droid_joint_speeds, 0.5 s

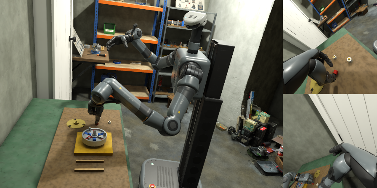R joints 27 54 4 114 -89 63 -119, 509 -103 351, -3 92 -38, 100 1 -5, 96, tips 17 -13 122, 29 106 124, 6 107 125, -18 107 121. L joints 13 40 9 107 74 -96 -49, 527 333 53, 6 0 -100, -39 92 -2, 13, tips 17 -26 124, 25 -67 125, 6 -44 75, -13 -40 66. Torso joints 574. Camera 322 1357 648, -1 -92 -38, -99 -5 13

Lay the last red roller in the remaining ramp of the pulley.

[0.00, 0.00, 0.00, 0.00, 0.00, 0.00, 0.00, 0.00, 0.000, 0.000, 0.000, 0.000, 0.000, 0.000, 0.000, 0.000, 0.000, 0.000, 0.000, 0.000, -0.06, -0.02, 0.18, -0.13, 0.48, -0.09, -1.27, 0.86, 0.000, 0.000, 0.000, 0.000, 0.000, 0.000, 0.000, 0.000, 0.000, 0.000, 0.000, 0.000, 0.000]
